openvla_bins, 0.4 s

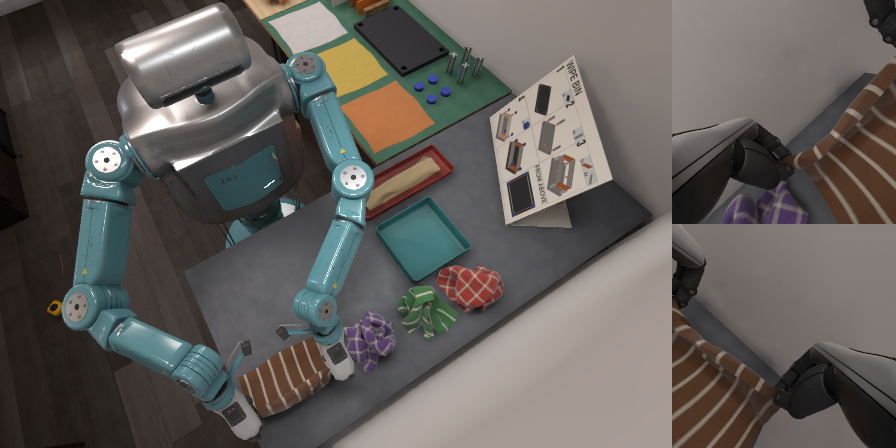R -176 425 809, 5 44 90, 52 76 -40, 0, tips 14 43 122, 18 55 125, 5 53 123. L 7 341 876, 5 44 90, -52 -76 40, 0, tips 16 -49 122, 23 -54 126, 4 -47 122. Base. Camera 1781, -5 -44 -90

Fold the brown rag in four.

118 123 149 143 119 132 0 128 128 128 128 128 128 128 128 128 122 124 142 144 119 131 0 128 128 128 128 128 128 128 128 128 128 128 128
